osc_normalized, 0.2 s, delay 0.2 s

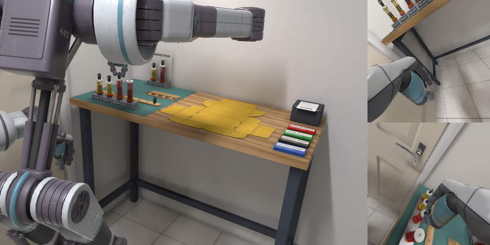R 590 59 1002, 0 -1 -100, 35 94 -1, 11, tips 21 36 153, 23 80 155, 9 54 93. L 273 169 688, 0 0 -100, -100 0 0, 20, tips 22 -38 153, 30 -78 154, 6 -78 154. Base. Camera -753 -479 1333, 92 16 -36, 19 -98 6

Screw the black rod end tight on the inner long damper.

[0.000, 0.008, 0.005, -0.003, 0.000, 0.445, 0.82, 0.000, 0.000, 0.000, 0.000, 0.000, 0.000, 0.000, 0.000, 0.000, 0.000, 0.000, 0.000, 0.000, 0.000, 0.000, 0.66, 0.000, 0.000, 0.000, 0.000, 0.000, 0.000, 0.000, 0.000, 0.000, 0.000, 0.000, 0.000]
